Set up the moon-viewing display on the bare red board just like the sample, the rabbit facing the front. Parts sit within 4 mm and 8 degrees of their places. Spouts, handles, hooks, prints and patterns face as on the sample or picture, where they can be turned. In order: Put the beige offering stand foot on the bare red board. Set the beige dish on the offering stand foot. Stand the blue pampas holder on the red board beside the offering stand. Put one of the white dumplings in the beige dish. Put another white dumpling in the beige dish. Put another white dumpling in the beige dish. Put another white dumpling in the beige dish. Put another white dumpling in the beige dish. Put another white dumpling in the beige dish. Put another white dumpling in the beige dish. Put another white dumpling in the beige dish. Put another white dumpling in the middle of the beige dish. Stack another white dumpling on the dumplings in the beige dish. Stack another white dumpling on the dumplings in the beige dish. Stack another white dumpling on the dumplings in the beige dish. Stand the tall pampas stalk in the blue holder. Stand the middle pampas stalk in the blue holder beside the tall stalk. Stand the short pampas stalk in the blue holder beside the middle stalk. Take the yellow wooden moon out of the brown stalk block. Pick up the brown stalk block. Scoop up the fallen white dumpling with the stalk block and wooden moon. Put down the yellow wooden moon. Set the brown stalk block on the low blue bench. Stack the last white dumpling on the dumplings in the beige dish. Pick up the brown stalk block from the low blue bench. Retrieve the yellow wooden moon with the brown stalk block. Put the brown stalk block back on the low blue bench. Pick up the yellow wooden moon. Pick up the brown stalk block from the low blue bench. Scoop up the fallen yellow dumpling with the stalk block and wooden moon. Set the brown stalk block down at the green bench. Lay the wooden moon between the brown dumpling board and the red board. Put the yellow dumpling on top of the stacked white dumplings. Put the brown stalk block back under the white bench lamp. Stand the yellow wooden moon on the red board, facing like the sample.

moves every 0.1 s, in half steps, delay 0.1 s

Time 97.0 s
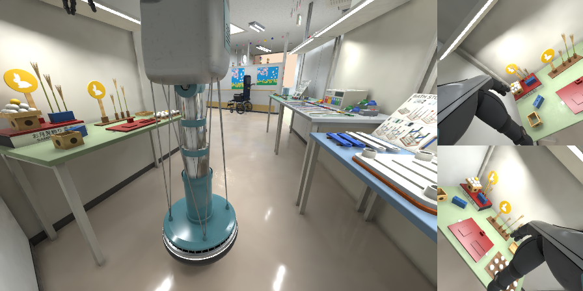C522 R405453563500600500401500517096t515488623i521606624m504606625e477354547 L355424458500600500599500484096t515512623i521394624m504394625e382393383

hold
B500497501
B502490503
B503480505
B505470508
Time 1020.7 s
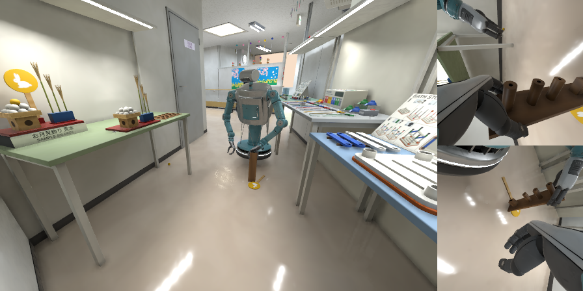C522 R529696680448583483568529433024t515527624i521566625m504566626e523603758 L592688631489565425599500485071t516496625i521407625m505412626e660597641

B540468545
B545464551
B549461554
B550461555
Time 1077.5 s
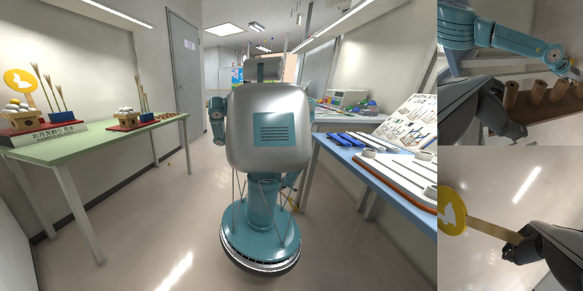C522 R632714534542541581430571501000t515544624i522554626m504550625e635606479 L606634524518569570402505520070t514496624i521407625m504414626e505592515

L509496498
L506496499
hold
hold
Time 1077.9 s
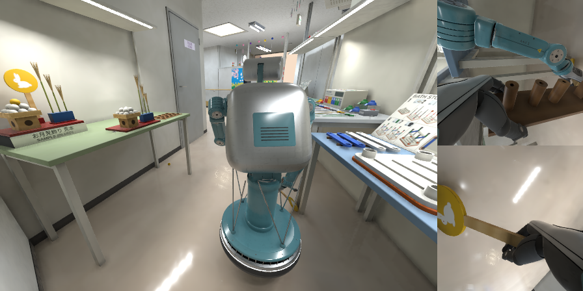C522 R632714534542541581430571501000t515544624i522554626m504550625e635606479 L608634524518569570402505520070t514496624i521407625m504414626e507592515

L500498500
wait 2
Rt500501499i499498499m500501500
Rt500494501i500505500m500508501
Rt500485501i500513501m500511501
Rt500483500i500513500m500515500 Lt503479499
Rm500511500
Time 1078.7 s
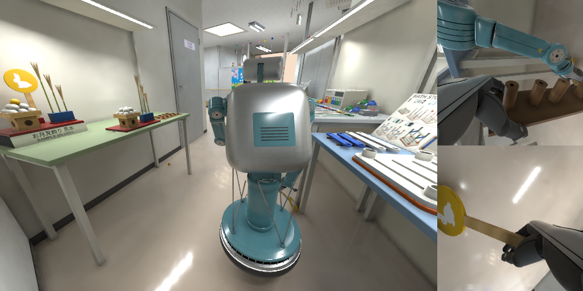C522 R632714534542541581430571501005t515538625i522559626m504556626e635606479 L608634524518569570402505520070t514496624i521407625m504414626e507592515

hold
hold
hold
hold
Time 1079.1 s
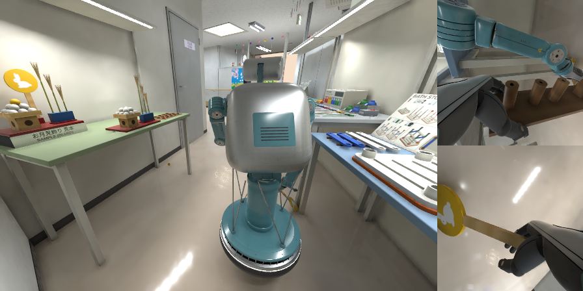C522 R632714534542541581430571501026t515526624i521568626m504567626e635606479 L608634524518569570402505520070t516496625i521407625m504414626e507592515

hold
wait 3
R498500498
R499500496500502500500
R497502493502504500500
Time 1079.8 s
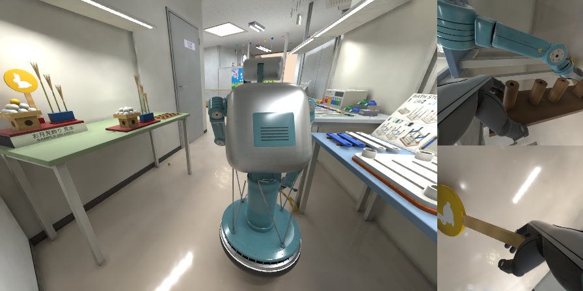C522 R632714534543541581430571501027t515526624i521568626m504567626e635606479 L608634524518569570402505520070t516496625i521407625m504414626e507592515

R496502489502508502500
R495502483502510502500
R495502476502512502500
R495502475504514501500
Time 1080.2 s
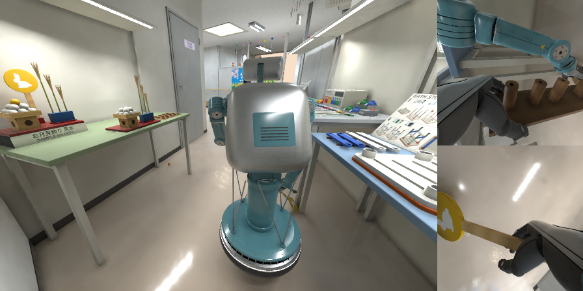C522 R632714531547540579429570506027t515526624i521568626m504567626e633606478 L608634524518569570402505520070t516496625i521407625m504414626e507592515

R493502474504514501500
R495502476504514503500
R496502479502512502500
R498502481502510500500
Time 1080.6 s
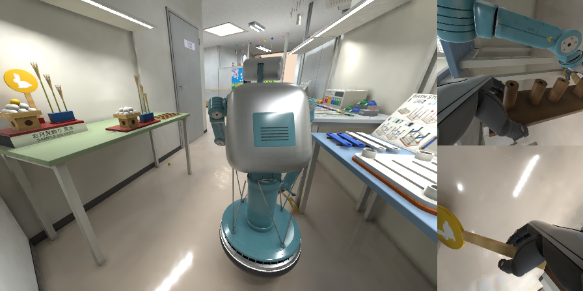C522 R631715526554539574429569515027t515526624i521568626m504567626e630607475 L608634524518569570402505520070t516496625i521407625m504414626e507592515

R496502487502506500500
hold
hold
Lt500479499
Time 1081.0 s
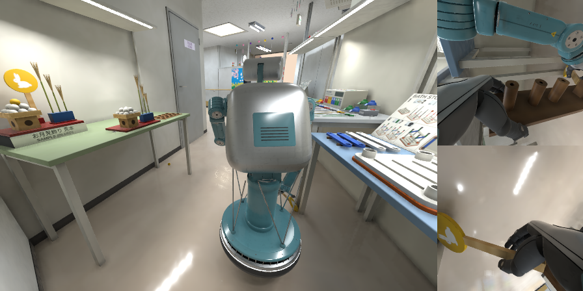C522 R630715523557539573429568518027t515526624i521568626m504567626e627607474 L608634524518569570402505520070t516496625i521407625m504414626e507592515

hold
R499498496500504500500t500504501i500494500m500494500
R498498489502508502500
R498498487504508503500t500505500i500494500m500494500
R498498489504506503500t500506500i500493500m500494500
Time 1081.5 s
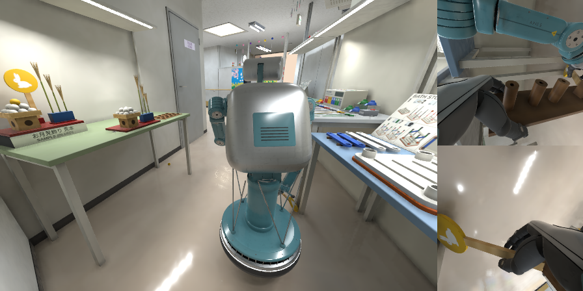C522 R630715522558539571430568520020t515528625i521564626m504563626e627607473 L608634524518569570402505520070t515496624i521407625m504414626e507592515

R497498493t500506500i500494500m500494500
Rt500505500i500493500m500494500
Rt500506499i500493499m500494499
Rt500503499m500496499
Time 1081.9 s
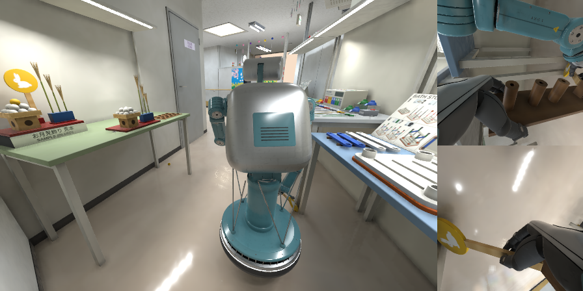C522 R630715521560539570429567523007t516535625i521557626m504556626e627607472 L608634524518569570402505520070t515496624i521407625m504414626e507592515

Rt500509497i499495498m501497498
Rt501518494i499491496m501496498
Rt502523491i499487494m501494497
Ri499487494
Ri498486494m500492496
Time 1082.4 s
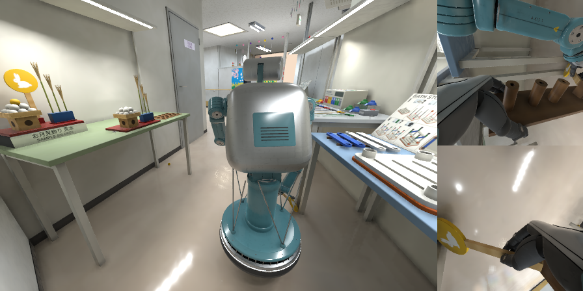C522 R630715521560539570429567523003t515537624i522554626m504555626e627607472 L608634524518569570402505520070t515496624i521407625m504414626e507592515

hold
hold
hold
L493498503
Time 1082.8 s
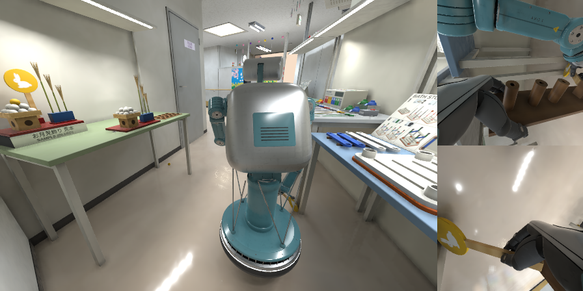C522 R630715521560539570429567523003t515537624i520554625m504555625e627607472 L608634524518569570402505520070t515496624i521407625m504414626e507592515

L484498509
L477498512
L473500511
L463506511500498500500
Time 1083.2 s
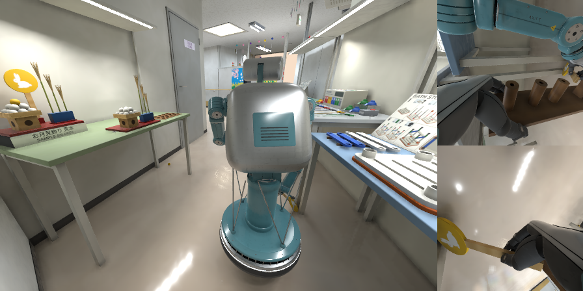C522 R630715521560539570429567523003t515537624i520554625m504555625e627607472 L605634526518569570402505520070t515496624i521407625m504414626e504591515

L449510508500496500500t502479499
L436520502500494500500e445502489
L432526494500492500500e440506482
L428528492500492500500e438508475
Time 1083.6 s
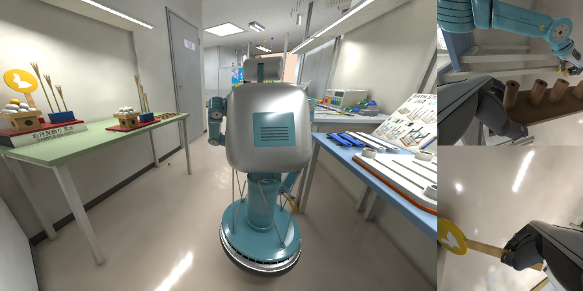C522 R630715521560539570429567523003t515537624i520554625m504555625e627607473 L595636527516569571402505518070t515496625i521407625m504414626e494592515

L428530492500492500500e436508471
L428530494500492500500e439504469
L428530494502490500500e441500468
R498496500502502502500 L428530494502490500500
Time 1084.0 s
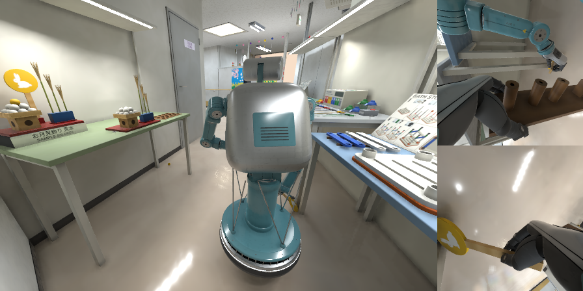C522 R630715521560539570429567523003t515537624i520554625m504555625e627607472 L580643526513569571401505512070t516496625i521407625m504414626e480593509

R495490503501502504500 L428528492500492500500
R493488505501500504500 L428528492500492500500
R493484507501498504500 L428530494500490500500
R489484506501500506500 L428530494500490500500e451488468
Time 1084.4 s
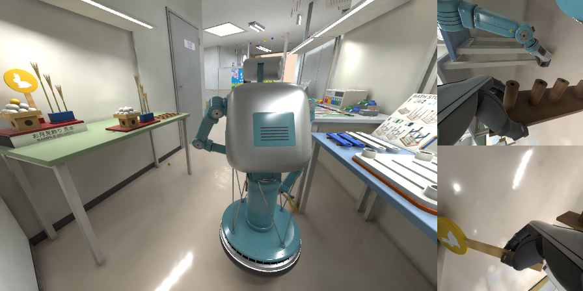C522 R629713521559539570428565524003t515537624i520555626m504554625e630607470 L564649524508568573400505506070t516496625i521407625m504414626e468592501

R488480510503502507500 L428528494500492500500e453484472
R483478515507504507500 L428530494500492500500e455484469
R480478518509508508500 L428530494500490500500e458486467
R476478520511512506500 L428530492500492500500e462484468
